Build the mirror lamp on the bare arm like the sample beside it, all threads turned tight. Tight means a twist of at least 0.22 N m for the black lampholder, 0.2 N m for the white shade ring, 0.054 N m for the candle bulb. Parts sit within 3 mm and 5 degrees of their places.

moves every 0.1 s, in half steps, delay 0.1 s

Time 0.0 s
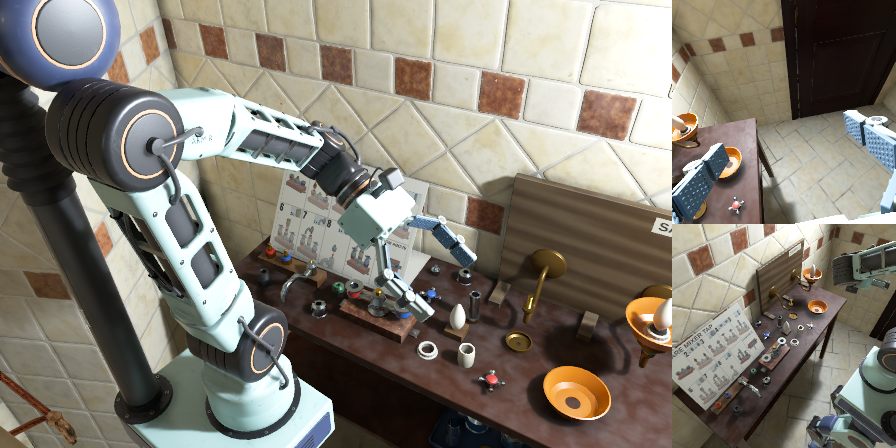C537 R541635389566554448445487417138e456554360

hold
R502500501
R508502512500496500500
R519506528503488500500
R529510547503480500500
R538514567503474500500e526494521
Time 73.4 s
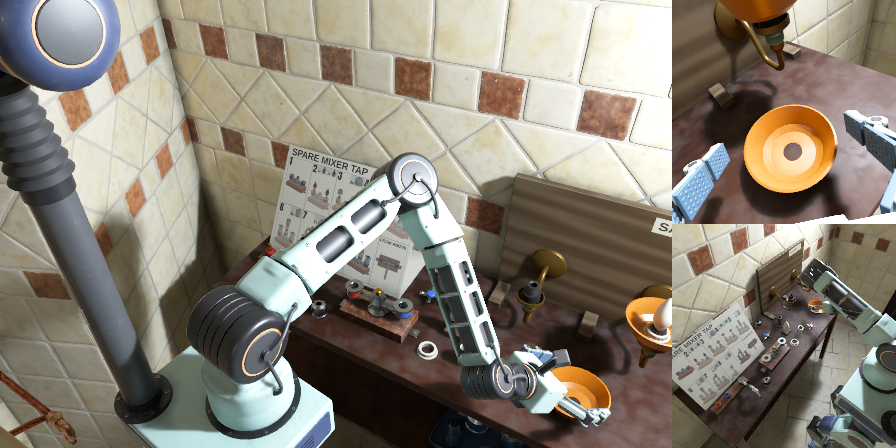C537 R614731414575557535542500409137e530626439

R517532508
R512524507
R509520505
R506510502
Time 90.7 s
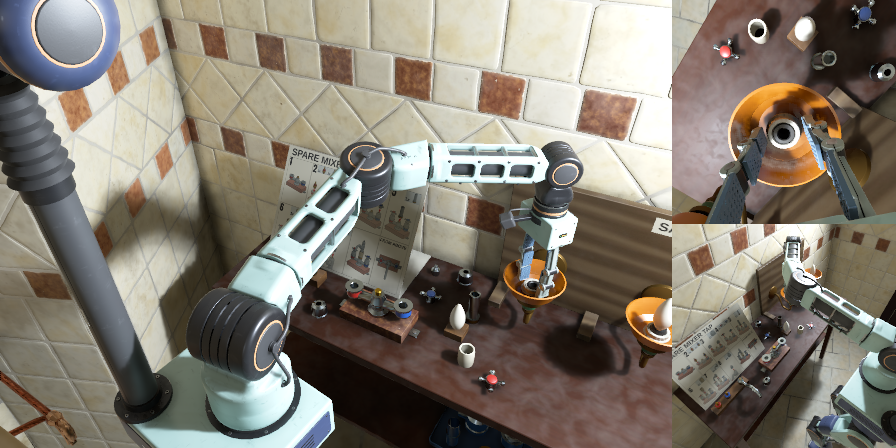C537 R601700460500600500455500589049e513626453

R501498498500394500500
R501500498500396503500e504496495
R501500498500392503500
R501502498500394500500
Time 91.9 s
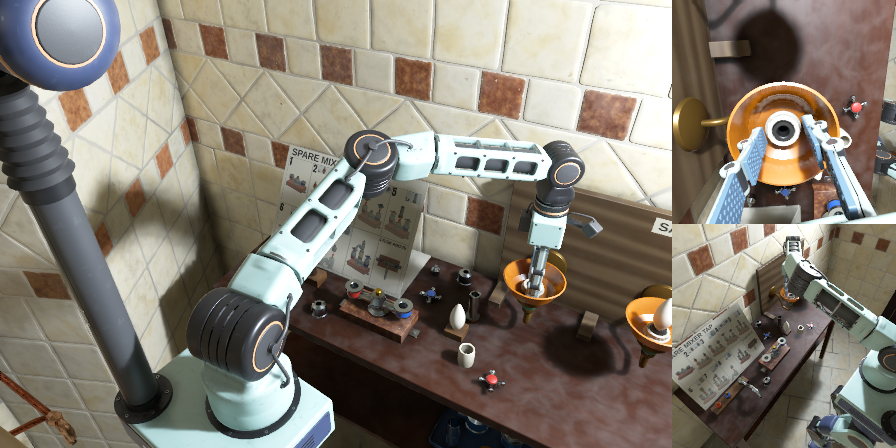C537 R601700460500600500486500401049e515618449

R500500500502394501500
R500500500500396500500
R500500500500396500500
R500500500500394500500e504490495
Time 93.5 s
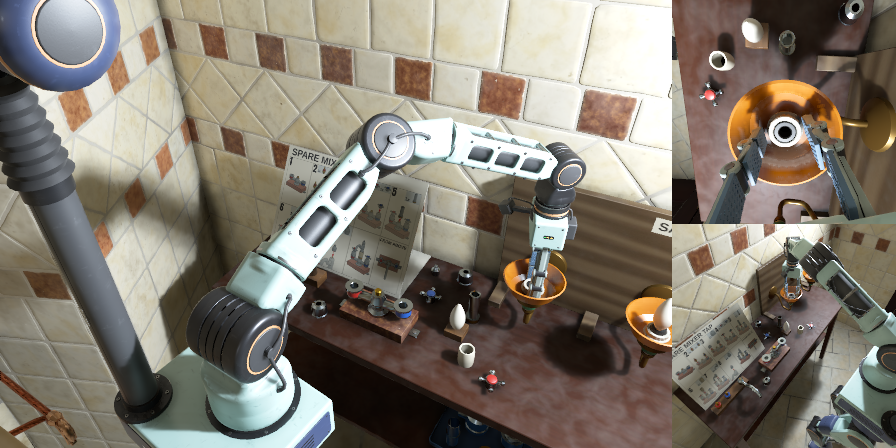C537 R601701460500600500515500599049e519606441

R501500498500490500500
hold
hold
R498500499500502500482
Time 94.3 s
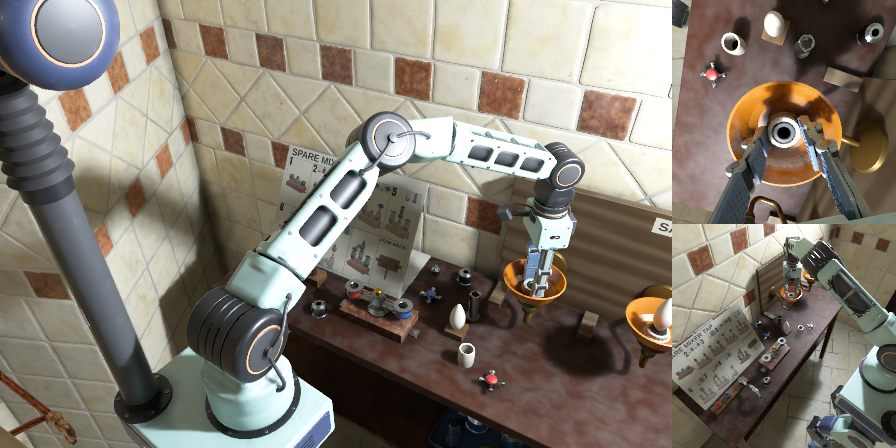C537 R601700460500600500498500600040e519605440

hold
R500502500500524500500
R500502500500566500500
R500502500500596500500
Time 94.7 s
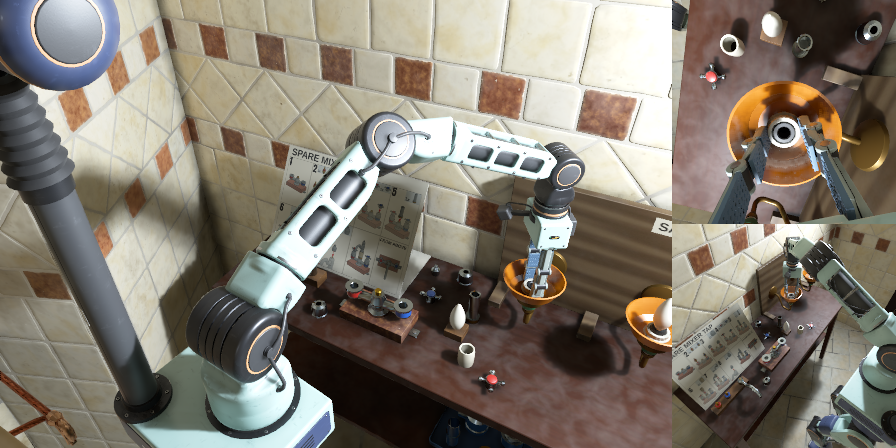C537 R601700460500600500505500600040e519605440

R500502500498604499500
R500502500498606499500
R500502500500606497500
R500502500500606497500
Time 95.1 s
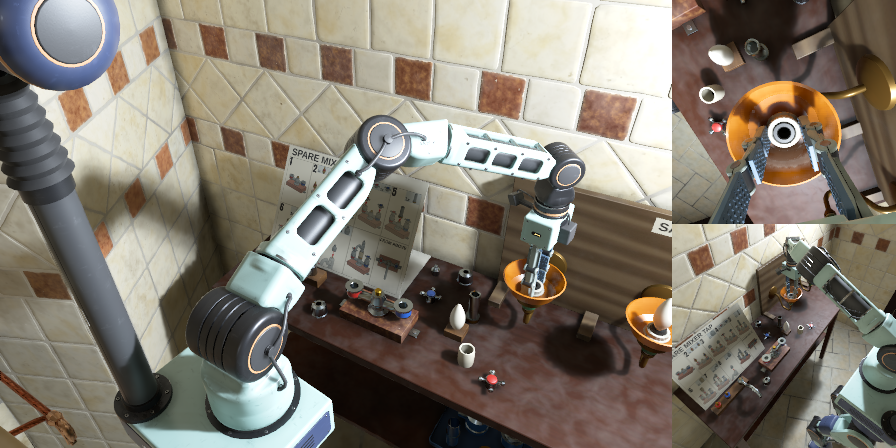C537 R601701460500600500573500569040e518609443

R498502499498606499500
R498502499501608498500
R498502499500606497500
R498502499498606499500
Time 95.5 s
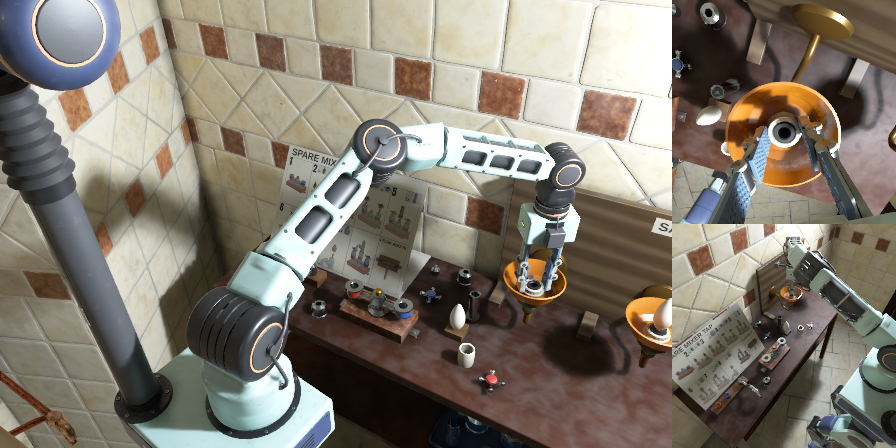C537 R602701460500600501599500484040e517613446

R498502499498606499500
R498502499498606499500
R497502500498606499500
R497502500497606497500e490522515
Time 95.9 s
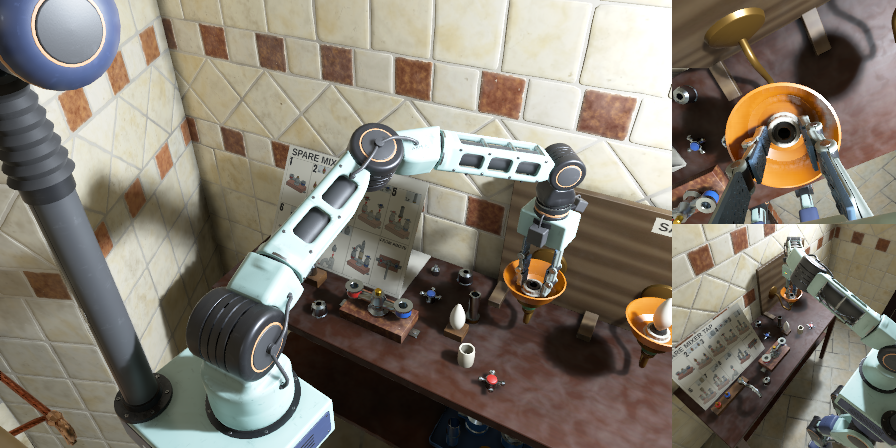C537 R602701460500600501557501418040e516616448

R497502500496606499500
R497502500497606500500
R497502500498606499500
R497502500498606499500
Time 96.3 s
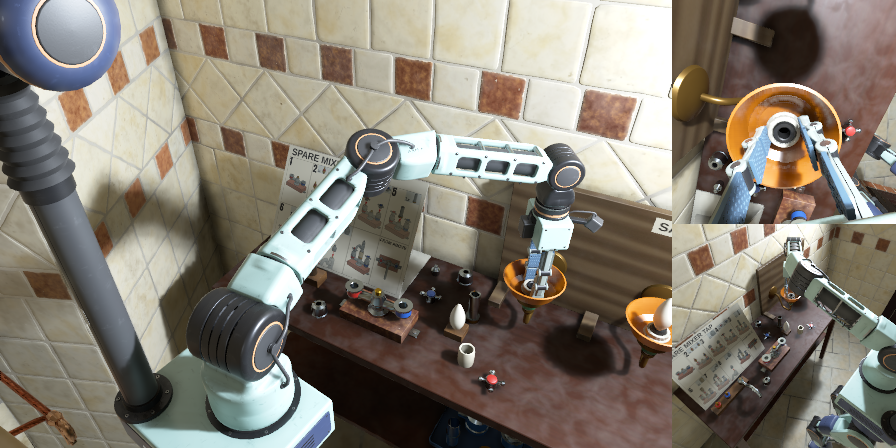C537 R602701460500600501490501401040e515619449

R497502500497608500500
R497502500499608502500
R497502500500606500500
R497502500500604500500
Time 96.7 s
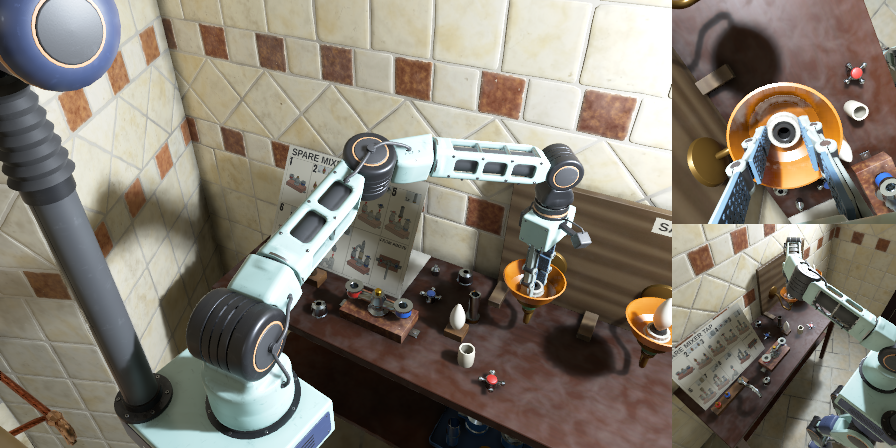C537 R602701460500600500415501448040e514622451

R499502502499606502500
R499502502500606500500
R499502502498606499500e495518506
R499502502500606500500
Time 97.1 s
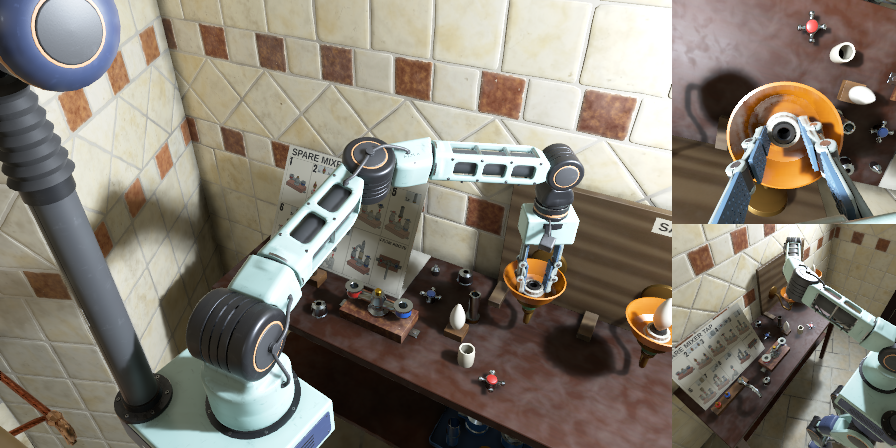C537 R602701460500600500401500515040e514624452

R499502502500608500500
R499502502498606499500
R499502502498604499500
R499500502498580499500
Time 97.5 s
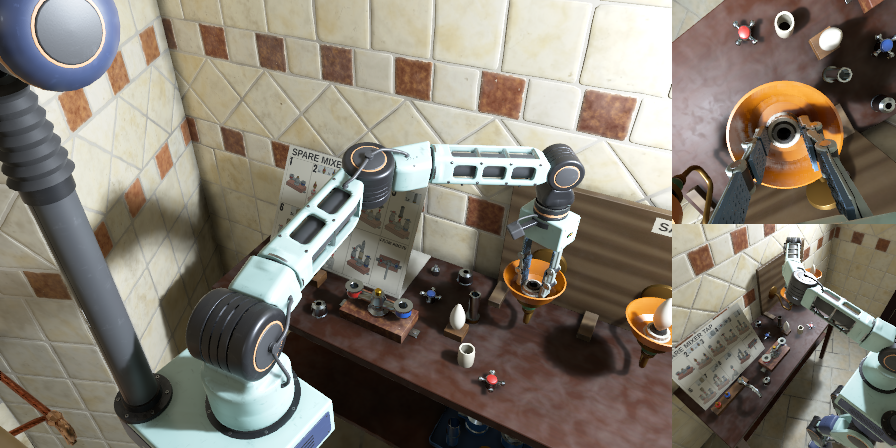C537 R601701460500600500443500582040e514626452

R499500502498540499500
hold
hold
R499500502498500499510
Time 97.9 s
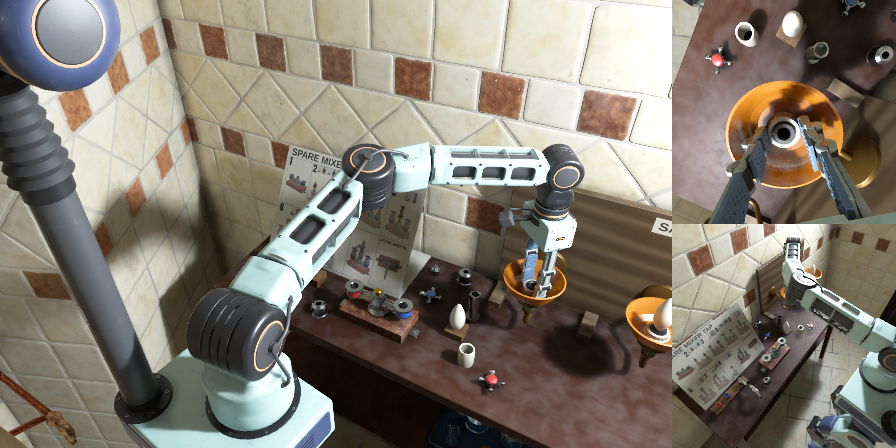C537 R601701460500600500477500597040e514627452

hold
R500500500
hold
R501500498500492500500
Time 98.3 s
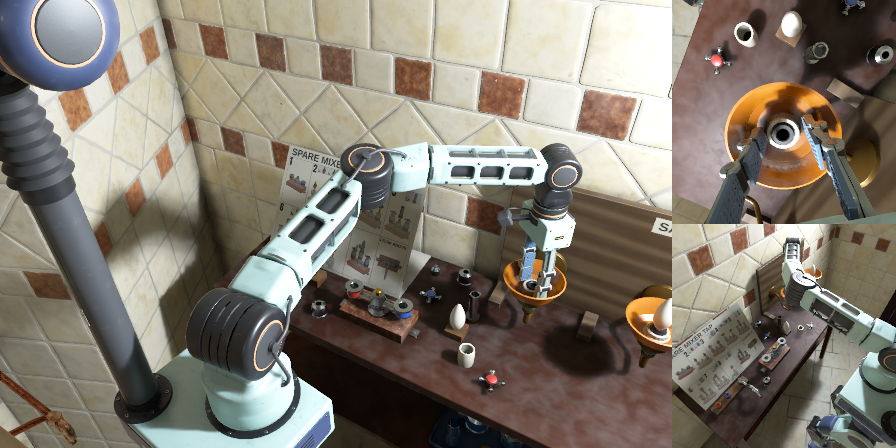C537 R601701460500600500477500597050e513627453

R500498500502454501500
R500498500502414501500e501496498
R500498500500396500500
R500498500499394502500
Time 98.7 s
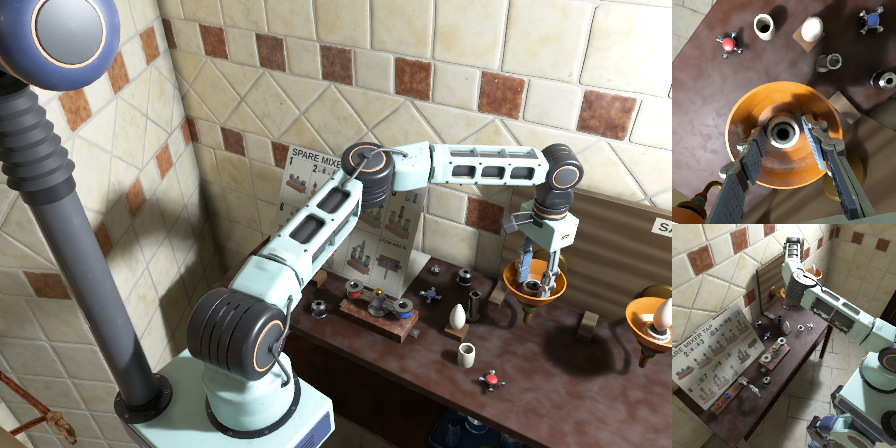C537 R601701460500600500438500578050e513626452

R500498500499396502500
R501500498502396501500
R500500500502396501500
R500498500500394500500
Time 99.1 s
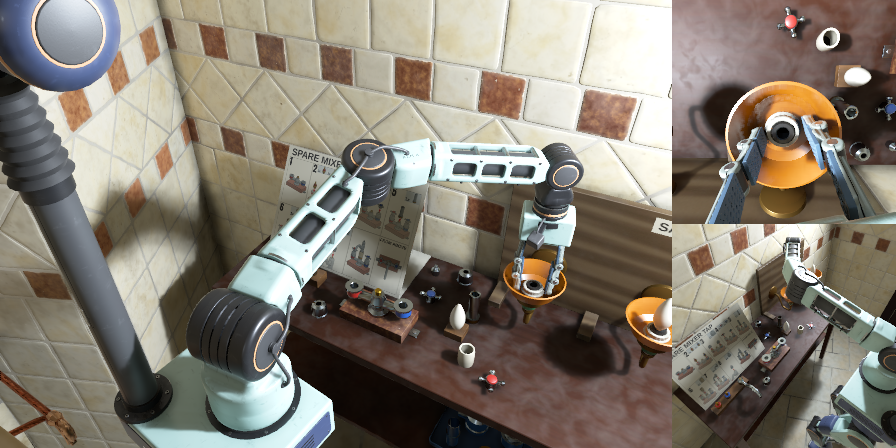C537 R601701460500600500400500509050e514623451

R500500500500394500500e498492499
R500500500500392500500
R501500498500394500500
R500500500500396503500
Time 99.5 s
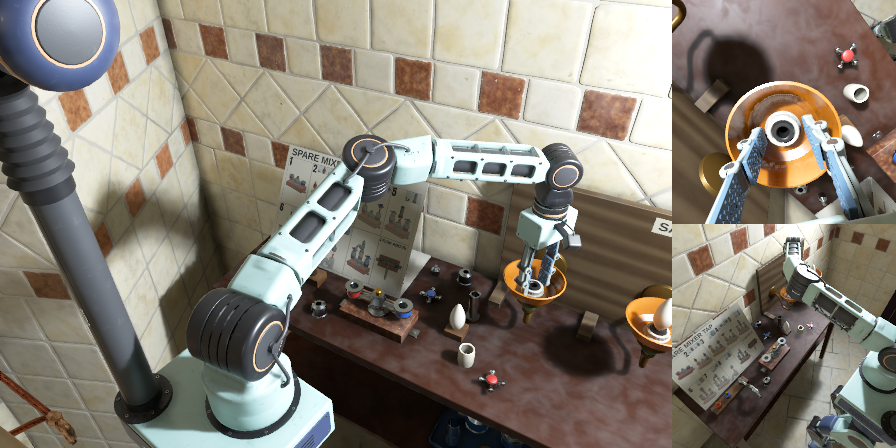C537 R601701460500600500419500442050e514622451

R500500500500396503500
R500500500500394500500e501492498
R500498500500394500500
R499500502500396500500
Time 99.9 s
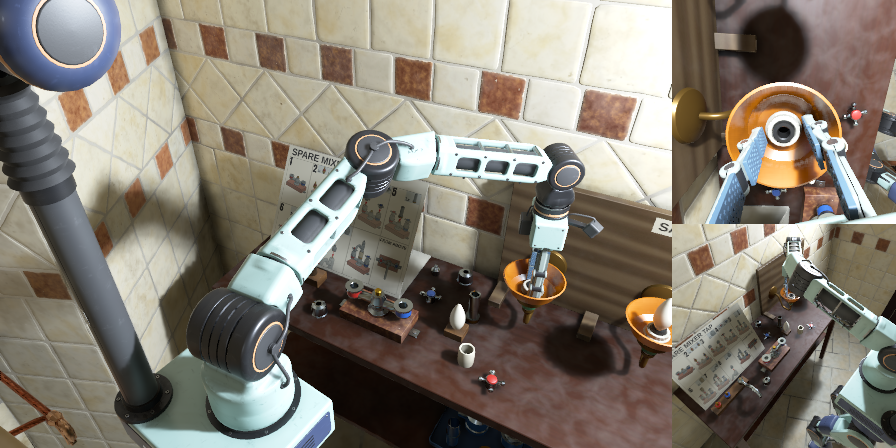C537 R601701460500600500486500401050e515619450

R500500500502394501500
R500500500502394501500
R501500498500392500500
R500500500500394500500
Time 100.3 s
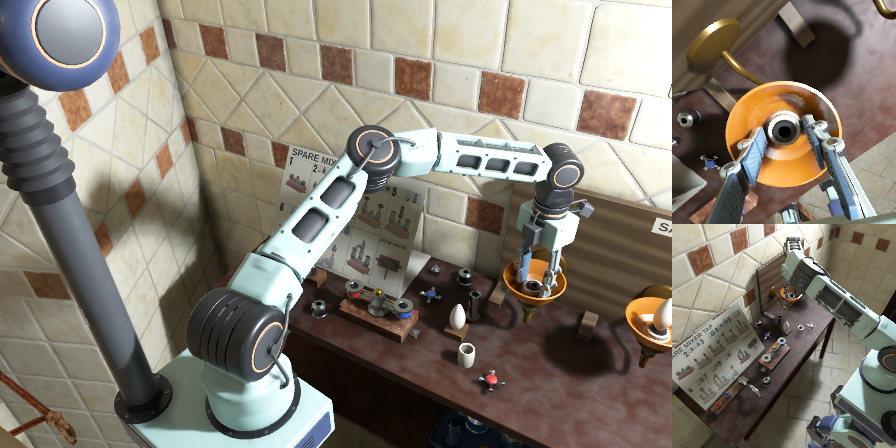C537 R601701460500600500562500421050e515616448

R500500500500394503500
R500500500499394502500
R500500500500394500500e504490495
R500498500502394501500
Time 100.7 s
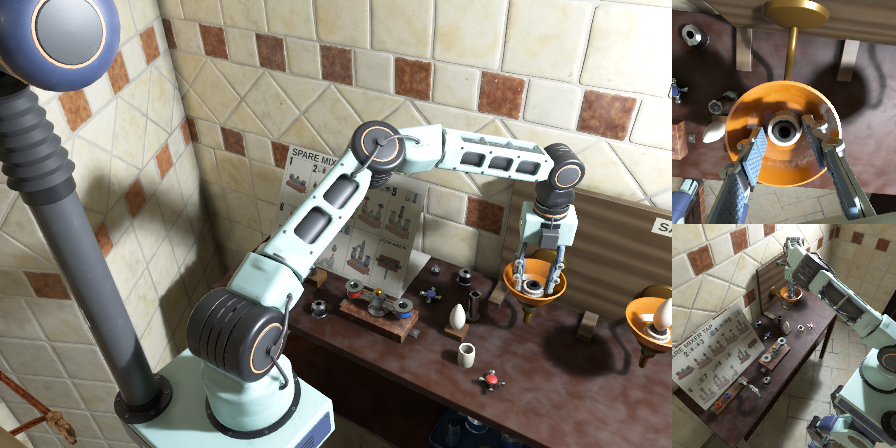C537 R601701460500600500600500490050e517612446

R501500498502396501500
R501500498500394500500
R499500502499394502500
R500502500499394502500
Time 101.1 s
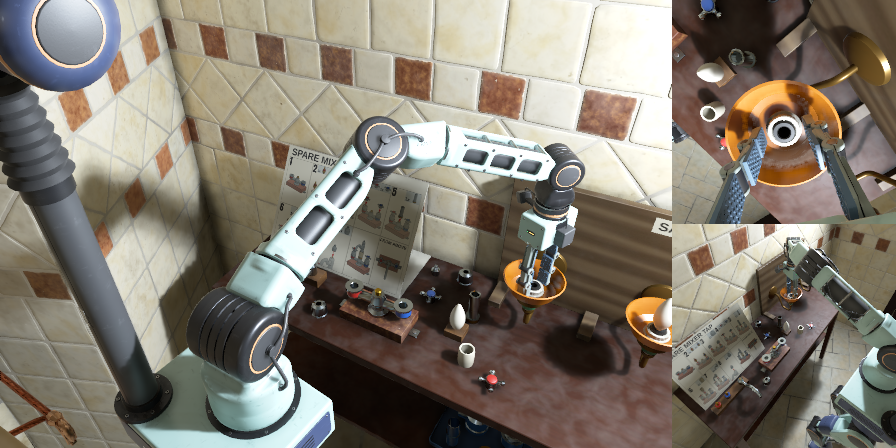C537 R601701460500600500576500566050e517609444

R500502500502394501500
R500502500502402501500
R500502500500438500500
R502500501500478500500
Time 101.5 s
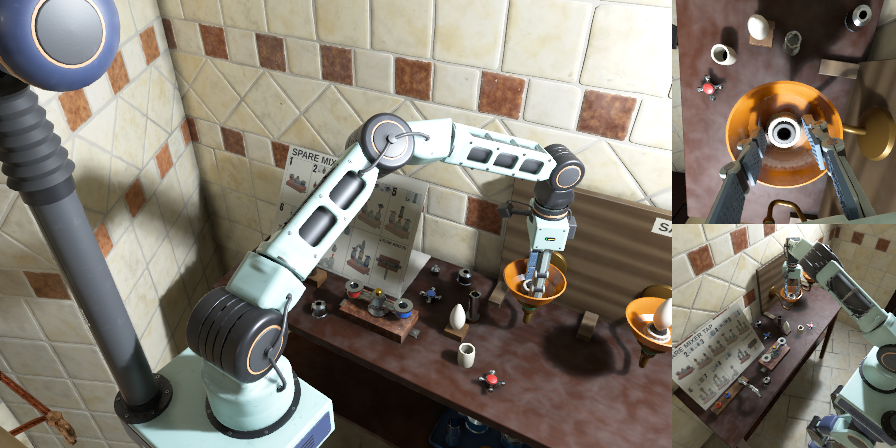C537 R601701460500600500502500600050e519605440

hold
hold
R500500500500502500481
hold
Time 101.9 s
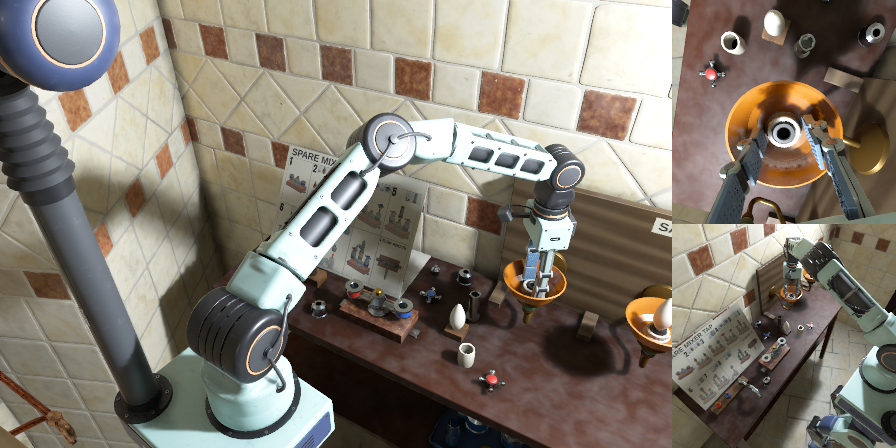C537 R601701460500600500497500600050e520605440

hold
R500500500
hold
hold
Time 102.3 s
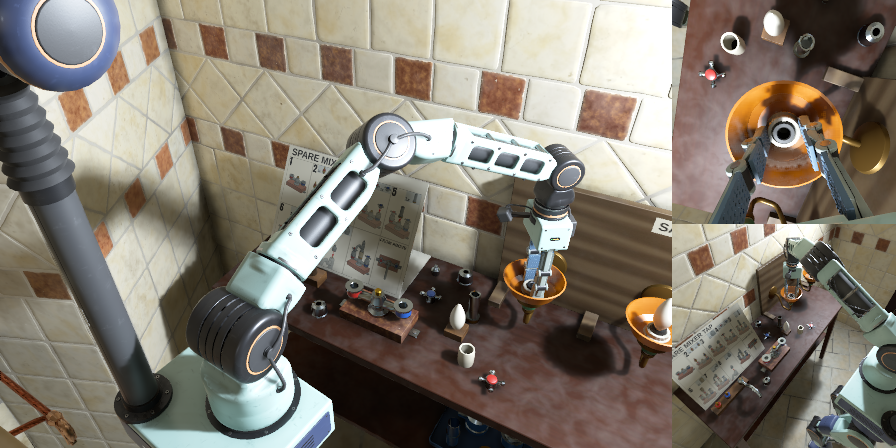C537 R601701460500600500498500600040e520605440

R500500500500506500500
R500500500500544500500
R500500500500586500500
R500500500498602499500
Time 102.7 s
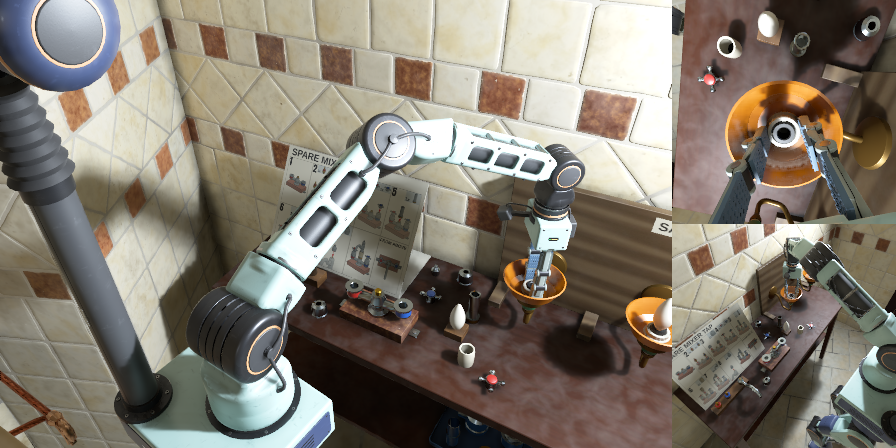C537 R601701460500600500522500598039e519607441

R500500500498604499500
R500500500498606499500
R500500500498606499500
R500500500500606497500
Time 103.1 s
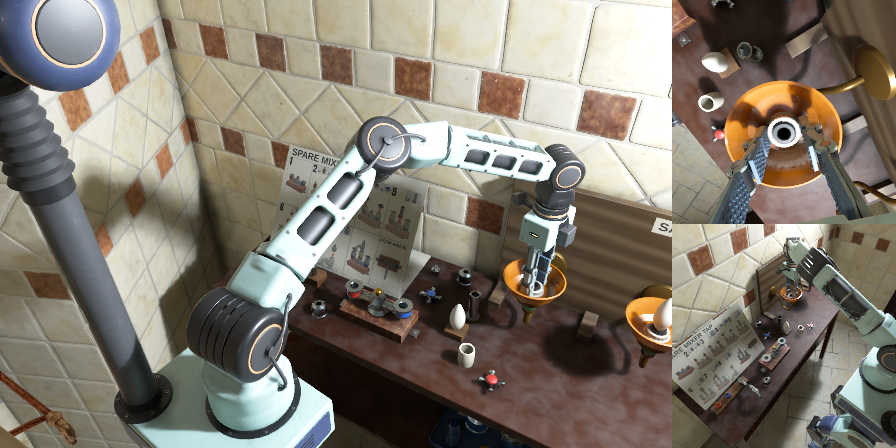C537 R601701460500600500579500561039e518609444

R500500500500606497500
R500500500498604499500e490522515
R500500500500606497500
R500500500500606497500
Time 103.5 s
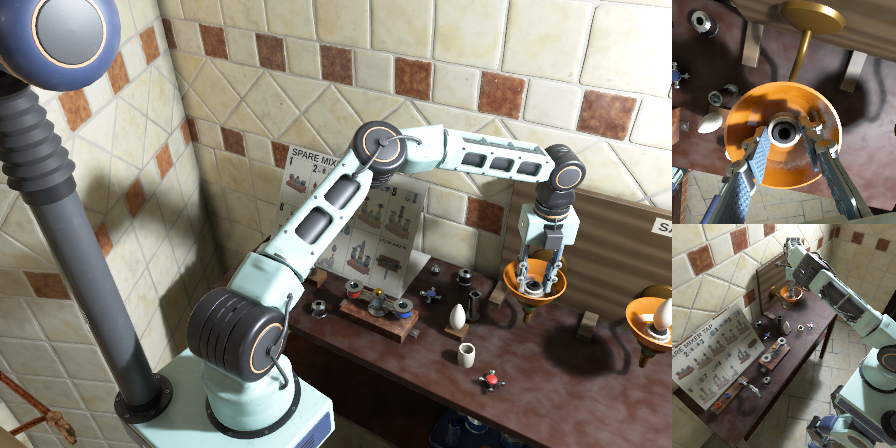C537 R602701460499600500599501485039e517613446

R500500500498604499500
R499500502497608497500
R499500502497606497500
R499500502497606497500
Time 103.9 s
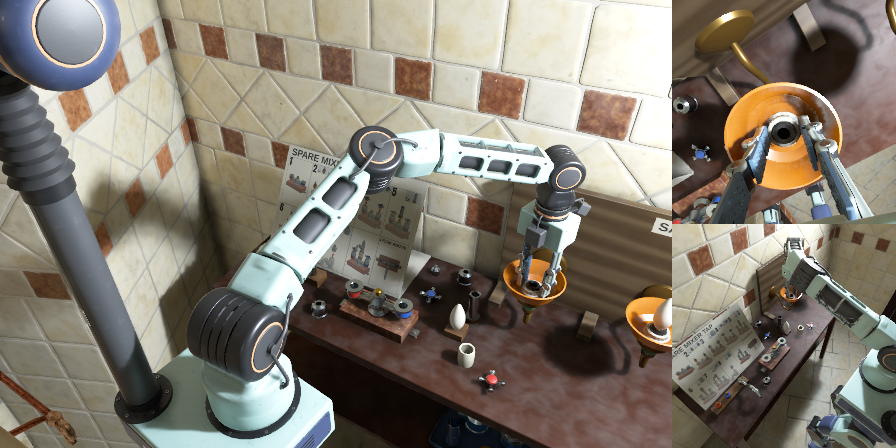C537 R602702460499600501557501418039e516617448

R500500500498606499500
R500500500498606499500
R500500500497606500500
R499500502497606500500
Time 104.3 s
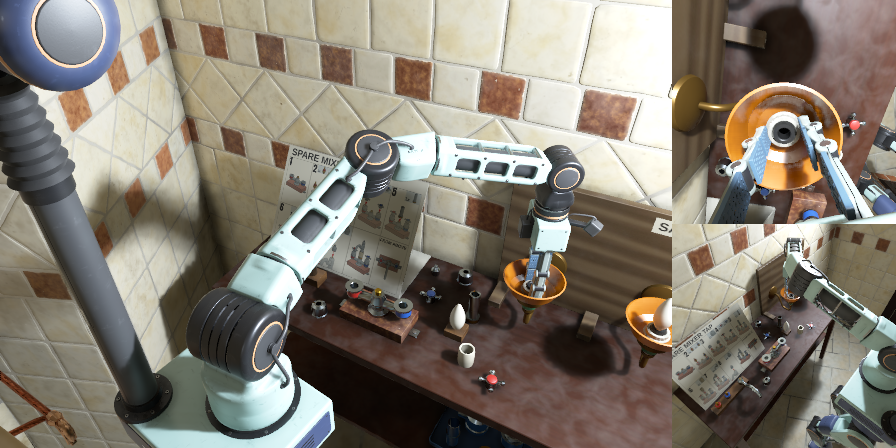C537 R602702460500600501479501402039e515619450

R499500502497606500500
R499500502497606500500
R497500500498604499500
R497500500500606500500e498518506
